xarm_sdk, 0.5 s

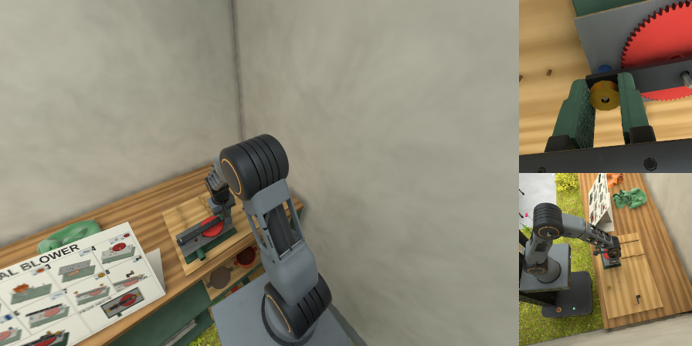R 463 41 108, 2 0 -100, -8 100 0, 24. Base. Camera 12 125 737, 64 -37 -67, -50 -87 0
arm.set_servo_cartesian([462.6, 41.2, 107.5, -179.9, 0.9, -175.2])
arm.set_gripper_position(217)
base.move(0.0, 0.0, 0.0)

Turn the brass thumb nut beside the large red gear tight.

arm.set_servo_cartesian([462.2, 41.2, 107.3, -180.6, 0.3, -238.9])
arm.set_gripper_position(0)
